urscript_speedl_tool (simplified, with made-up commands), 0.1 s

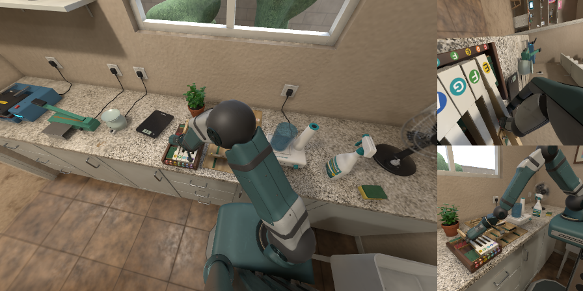R -216 676 491, 6 79 61, -98 -6 18, 2, tips 15 34 124, 16 57 125, 7 45 64. Base. Head 10 56. Camera 757, 0 83 56, 100 0 0

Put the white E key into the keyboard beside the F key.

speedl(in_tool([0.006, -0.004, 0.010, 0.00, 0.00, 0.00]), a=5)
rq_move(255)
set_thumb([-0.008, -0.010, 0.003])
set_index([0.000, 0.000, 0.000])
set_middle([0.000, 0.000, 0.000])
set_base([0.000, 0.000, 0.00])
set_head([0.00, 0.00])
